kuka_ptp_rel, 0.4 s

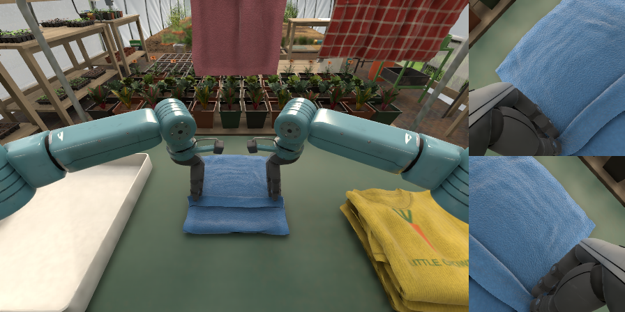R joints 95 26 -82 87 74 -89 60, 549 -105 30, -47 0 -88, 88 0 -47, 0, tips 14 35 126, 22 49 125, 1 51 125. L joints 96 26 -85 88 75 -87 62, 545 99 31, -47 0 -88, -88 0 47, 0, tips 14 -38 125, 20 -54 125, 2 -53 125. Torso joints 186. Base. Head 0 40. Camera 207 0 448, 77 0 -64, 0 -100 0

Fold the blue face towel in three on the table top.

R: PTP_REL {A1 0.29, A2 -0.38, A3 0.19, A4 -1.32, A5 -0.79, A6 0.75, A7 -0.89}
R: GRIP(20.6)
R: SET_thumb({thumb_x -3.9, thumb_y -43.0, thumb_z 15.3})
R: SET_index({index_x 3.1, index_y 38.7, index_z 11.3})
R: SET_middle({middle_x -1.0, middle_y 26.6, middle_z 6.5})
L: PTP_REL {A1 0.32, A2 -0.56, A3 0.02, A4 -1.29, A5 -1.09, A6 0.52, A7 -0.69}
L: GRIP(21.7)
L: SET_thumb({thumb_x -3.5, thumb_y 43.1, thumb_z 15.2})
L: SET_index({index_x 1.5, index_y -32.5, index_z 9.8})
L: SET_middle({middle_x -0.3, middle_y -24.9, middle_z 6.4})
